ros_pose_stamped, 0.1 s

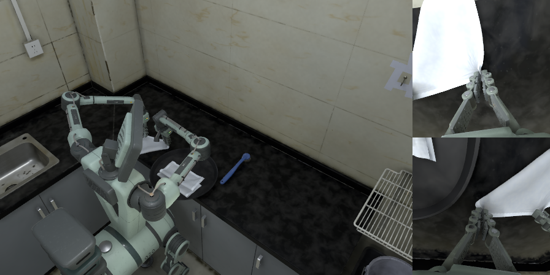R 543 220 757, 22 13 -97, -10 99 11, 3. L 521 394 736, 1 -1 -100, -12 99 -1, 5. Camera -326 -827 2027, 56 48 -68, 65 -76 -1
right_pose: {position: {x: 0.5433, y: 0.2202, z: 0.7575}, orientation: {x: -0.044, y: 0.990, z: 0.062, w: 0.116}}
right_gripper: {position: 0.0028}
left_pose: {position: {x: 0.5207, y: 0.3939, z: 0.7358}, orientation: {x: -0.061, y: 0.998, z: -0.005, w: 0.003}}
left_gripper: {position: 0.0053}

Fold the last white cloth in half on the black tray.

right_pose: {position: {x: 0.5439, y: 0.2189, z: 0.7574}, orientation: {x: -0.043, y: 0.990, z: 0.060, w: 0.117}}
right_gripper: {position: 0.0043}
left_pose: {position: {x: 0.5195, y: 0.3968, z: 0.7332}, orientation: {x: -0.062, y: 0.998, z: -0.001, w: 0.001}}
left_gripper: {position: 0.0051}
